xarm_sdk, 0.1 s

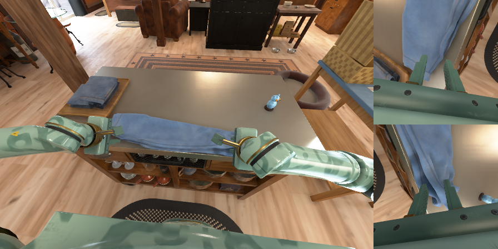R 385 -134 987, 58 1 -82, 82 -1 58, 31. L 390 300 979, 57 -1 -82, -82 0 -57, 33. Base. Head 6 52. Camera 131 8 1404, 62 6 -78, 10 -100 0
right.set_servo_cartesian([385.3, -134.3, 987.4, 144.7, -0.7, 89.7])
right.set_gripper_position(236)
left.set_servo_cartesian([390.1, 299.9, 978.8, -145.5, -0.1, -90.4])
left.set_gripper_position(253)
base.move(0.0, 0.0, 0.0)
head.move(5.6, 51.5)

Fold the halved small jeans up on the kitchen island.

right.set_servo_cartesian([391.1, -146.6, 997.6, 152.7, -0.3, 89.6])
right.set_gripper_position(337)
left.set_servo_cartesian([395.1, 306.3, 991.7, -152.5, -0.4, -90.3])
left.set_gripper_position(292)
base.move(0.2, 0.0, 0.0)
